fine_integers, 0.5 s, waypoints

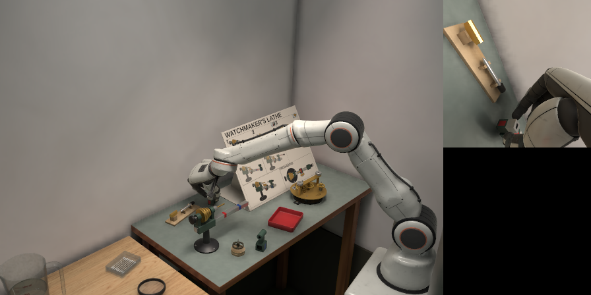R 802 33 41, 5 -50 -87, 100 8 1, 13, tips 22 41 177, 22 90 178, 9 62 106, -14 57 94, -30 56 85. Camera -179 1292 978, 54 -73 -42, -81 -59 0
80189,3324,4130,18374,19919,-4850,1305,2175,4142,17652,2205,8974,17828,873,6179,10566,-1429,5743,9391,-3014,5555,8486

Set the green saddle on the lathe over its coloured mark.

80179,3322,4090,18376,19918,-4853,0,2107,4926,17653,2219,7876,17845,859,6200,10631,-1441,5771,9357,-3036,5502,8418
